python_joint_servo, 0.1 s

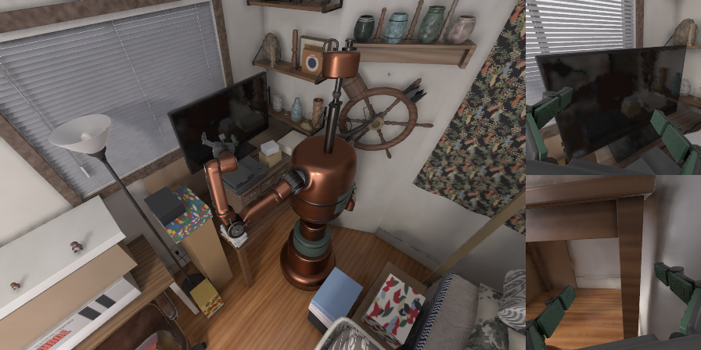R joints -16 0 62 40 106 -86 24, 163 -356 607, 98 14 -15, 17 -97 19, 138. L joints 18 71 57 113 -80 78 -18, 407 408 1578, 89 -45 -7, -44 -83 -34, 138. Torso joints 522. Camera -500 924 2256, 54 -47 -70, -70 -71 -6
right.servo_j([-0.285, -0.007, 1.081, 0.691, 1.853, -1.506, 0.416])
right.gripper.move(0.138)
left.servo_j([0.317, 1.240, 0.988, 1.969, -1.396, 1.363, -0.311])
left.gripper.move(0.138)
torso.move(0.522)

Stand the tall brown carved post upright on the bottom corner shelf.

right.servo_j([-0.294, -0.021, 1.082, 0.723, 1.848, -1.501, 0.432])
left.servo_j([0.309, 1.247, 0.981, 1.964, -1.394, 1.352, -0.313])
torso.move(0.547)
